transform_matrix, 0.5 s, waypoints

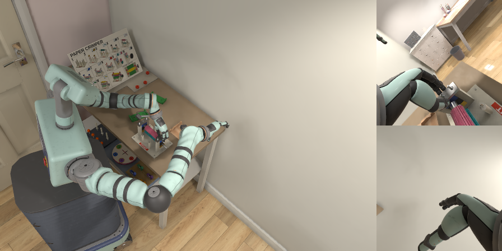R 648 -240 313, 47 7 -88, 87 13 48, 81, tips 13 -10 103, 18 89 104, 3 90 105. L 474 -35 115, 1 -4 -100, -33 94 -3, 16, tips 12 -22 105, 20 -51 105, 5 -51 106. Base. Camera 81 -863 1363, 34 52 -78, 89 -45 9
right matrix: -0.150 0.868 0.474 0.648 0.989 0.132 0.071 -0.240 -0.001 0.479 -0.878 0.313; gripper: 0.081; thumb: 0.013 -0.010 0.103; index: 0.018 0.089 0.104; middle: 0.003 0.090 0.105
left matrix: -0.945 -0.327 0.006 0.474 -0.327 0.944 -0.035 -0.035 0.006 -0.035 -0.999 0.115; gripper: 0.016; thumb: 0.012 -0.022 0.105; index: 0.020 -0.051 0.105; middle: 0.005 -0.051 0.106
base: 0.000 0.000 0.000

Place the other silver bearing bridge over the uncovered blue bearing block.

right matrix: -0.150 0.868 0.474 0.648 0.989 0.133 0.069 -0.240 -0.003 0.479 -0.878 0.313
left matrix: -0.945 -0.328 0.006 0.475 -0.328 0.944 -0.035 -0.035 0.006 -0.035 -0.999 0.115; gripper: 0.018; thumb: 0.012 -0.021 0.105; index: 0.020 -0.053 0.106; middle: 0.005 -0.052 0.106
